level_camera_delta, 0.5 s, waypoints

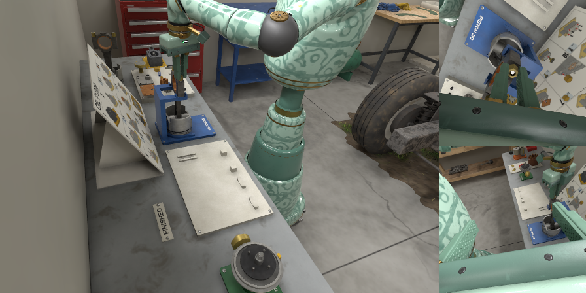R -5 161 1113, 25 40 -88, -95 -6 -30, 110. L -92 378 809, 0 100 0, -75 0 -67, 13. Base. Camera 612, 5 63 78, 100 -8 0

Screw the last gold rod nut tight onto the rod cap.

R500500500 L500501501500623499487 B500500500
